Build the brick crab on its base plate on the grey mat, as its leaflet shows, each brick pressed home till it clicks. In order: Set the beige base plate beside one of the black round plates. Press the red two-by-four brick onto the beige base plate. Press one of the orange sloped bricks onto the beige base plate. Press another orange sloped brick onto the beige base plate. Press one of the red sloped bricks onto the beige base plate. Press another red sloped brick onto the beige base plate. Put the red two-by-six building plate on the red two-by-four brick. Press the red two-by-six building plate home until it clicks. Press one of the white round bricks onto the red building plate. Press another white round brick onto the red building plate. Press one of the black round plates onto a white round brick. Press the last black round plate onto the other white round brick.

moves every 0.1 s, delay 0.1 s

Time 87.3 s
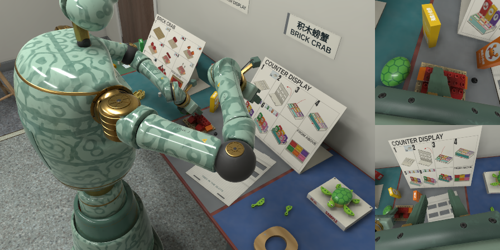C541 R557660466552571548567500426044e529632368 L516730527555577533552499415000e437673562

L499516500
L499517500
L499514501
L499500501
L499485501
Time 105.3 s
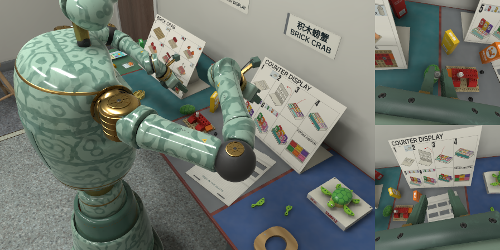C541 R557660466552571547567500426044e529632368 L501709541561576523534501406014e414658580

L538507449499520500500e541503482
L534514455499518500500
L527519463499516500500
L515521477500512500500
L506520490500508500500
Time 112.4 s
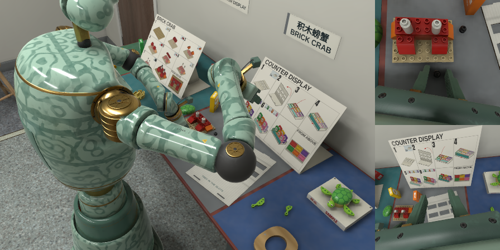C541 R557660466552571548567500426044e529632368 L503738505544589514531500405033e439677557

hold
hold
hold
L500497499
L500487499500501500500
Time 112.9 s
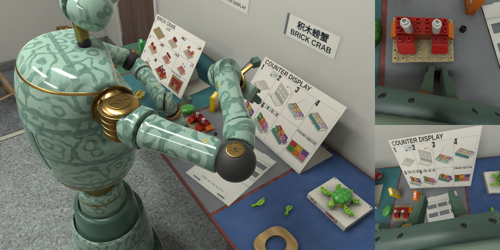C541 R557660466552571547567500426044e529632368 L503738505544589514531500405015e439677557

L502475500500503500500
L509464505500509500500
L519458510500515500500
L529466516500518500500
L534478520499517500500
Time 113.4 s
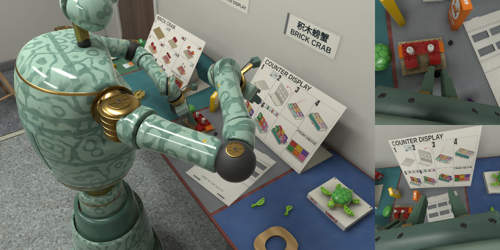C541 R557660466552571548567500426044e529632368 L509722508546589507515500401015e441668562

L529488518499513499500
L520494513500509499500
L510497507500505499500
hold
hold
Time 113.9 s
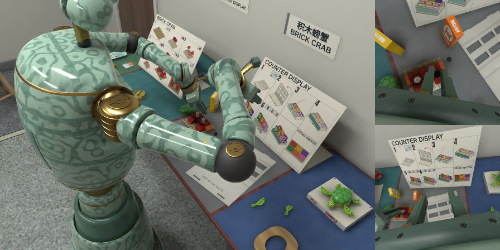C541 R557660466552571547567500426044e529632368 L520717515547588498497500400015e442661566

hold
L499509501
L499516502
L499516501
L499512500
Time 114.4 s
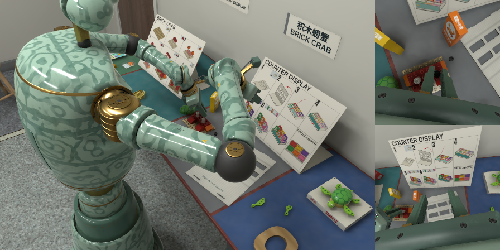C541 R557660466552571547567500426044e529632368 L520722516547588498497500400015e441663566

L499508499
L500505500
L500502500
hold
hold
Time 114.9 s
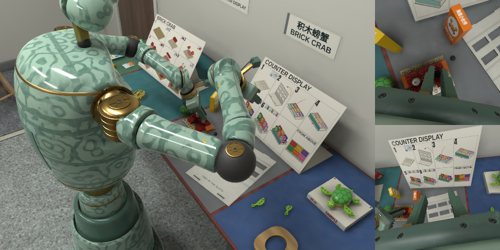C541 R557660466552571548567500426044e529632368 L520725516547588498497500400015e440665565

L499504500
L499507500
L499507500
hold
L499503500
L499501500
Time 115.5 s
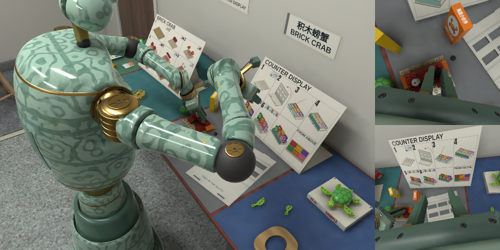C541 R557660466552571548567500426044e529632368 L520726516548588498497500400015e440666565

L499500500
hold
hold
R499499500500500500484 L500500500500500500514
hold
hold
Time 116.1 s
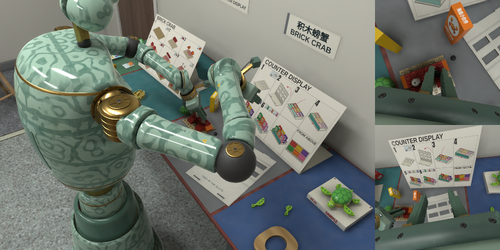C541 R557660466552571547567500426030e529632368 L520726516547588498497500400019e440665565

R500500500
R498505503500498500500 L499493500
R495513509500495500500 L498482502
R491523516499490500500 L491477512500498499500
R487533523499485501500 L479479528500494497500
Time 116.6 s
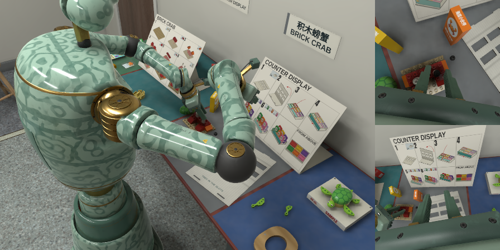C541 R556661467551571549569500427028e529633369 L520724516547588498497500400029e440664566

R484540528499483501500 L470481542500491495500
R482543530499481501500 L466483548500489494500
R482544531499480501500e506518518 L465486549501489494500
R482545530499480501500e506517521 L464487550501489494500
R482545530499480501500 L464487551501489494500
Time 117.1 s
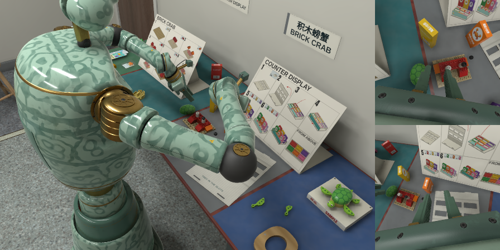C541 R548684483531573561589500455028e532643377 L504712537555583507513500401029e418658580

R482545530499480501500 L463487550502489494500
R482545529499480500500 L465487548502490494500
R482545528499481500500 L468488544502491495500
R484544526499481500500 L474490536502492496500
R486540523499483500500 L482493525501494497500
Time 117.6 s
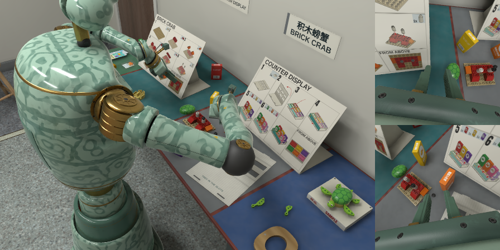C541 R538709499506575566600500490028e534654392 L485705564561576520532500405029e387649585

R489533518499486500500e500510527 L489496515501497499500
R492524512499490500500
R496514506499494500500
R498506502
hold
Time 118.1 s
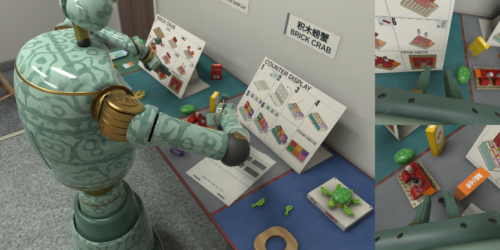C541 R532726508491577564599500514028e534659404 L480704571562574525537500407029e380646584

hold
hold
R500510501
R500521503
R500525503
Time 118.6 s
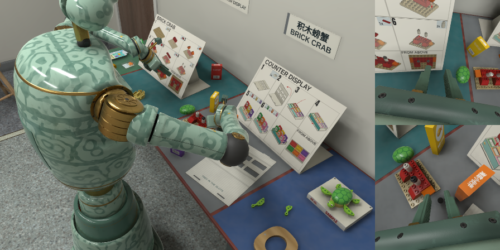C541 R532729508491577563599500514028e534661405 L480704571562575525537500407029e380646584

R501523501
R500517500501500499500
R500510500
R500504500
hold
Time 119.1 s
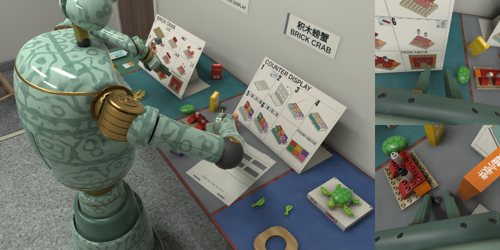C541 R532738509491576564599500514028e531666408 L480703571562574525537500407029e380646584

hold
hold
R500501500
R500499500
hold
hold
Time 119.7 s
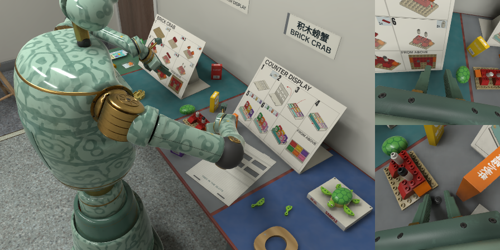C541 R533738509491576564599500514028e531666408 L480704571562575525537500407029e380646584

hold
R499499499500500500472
hold
R500499500
hold
R500494500
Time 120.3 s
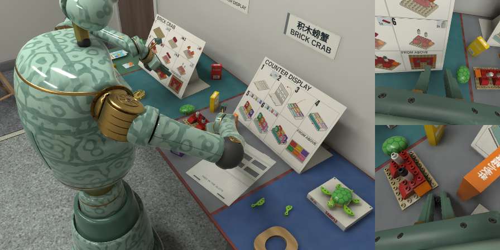C541 R532738509491576564599500514015e531666408 L480704571562575525537500407029e380646584

R500484499
R497473503
R492463509
R484463518
R474470528
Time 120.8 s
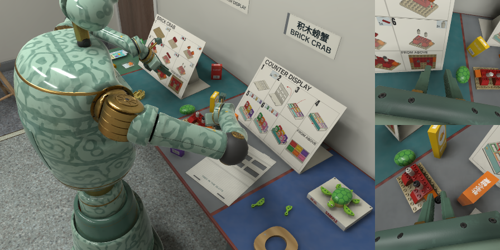C541 R530725512492576564599499514015e533661407 L480704571562575525537500407029e380646584

R468480534e501493532
R469489534e498497535
R474494528e495502529
R481497519
R489499511500500500500
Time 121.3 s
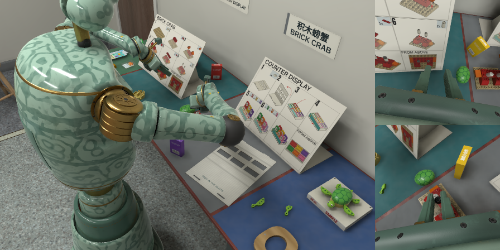C541 R515717528491576564599500514015e533658422 L480704571562575525537500407029e380646584

hold
hold
hold
R499499500
R499503501
R499511502
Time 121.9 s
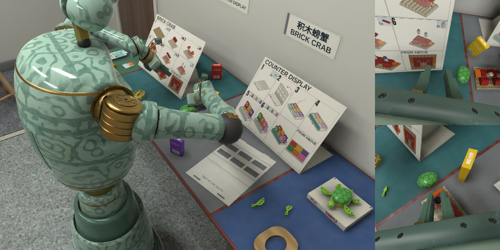C541 R513717530491577564599500514015e532659425 L480704571562575525537500407029e380646584

R499515502
R500513500
R500510499
R500507499
hold
